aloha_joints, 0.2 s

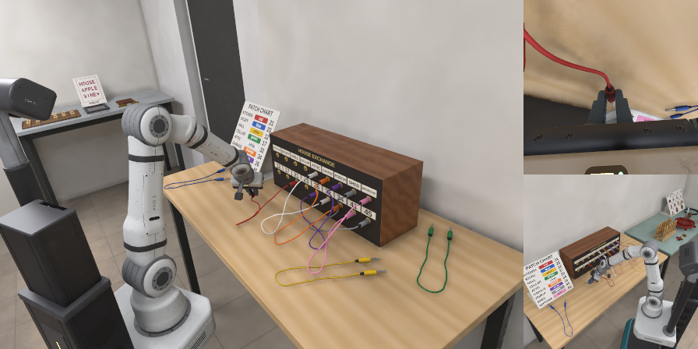R joints 9 10 123 47 21 -67, 578 -27 38, 55 17 -82, -29 96 1, 13. Torso joints 290. Base. Camera -424 -698 682, 77 48 -43, 48 -87 -11
[0.164, 0.172, 2.155, 0.816, 0.363, -1.162, 0.12, 0.290, 0.000, 0.000, 0.000]

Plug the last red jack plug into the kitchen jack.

[0.141, 0.109, 2.105, 0.545, 0.405, -0.802, 0.00, 0.290, 0.000, 0.000, 0.000]
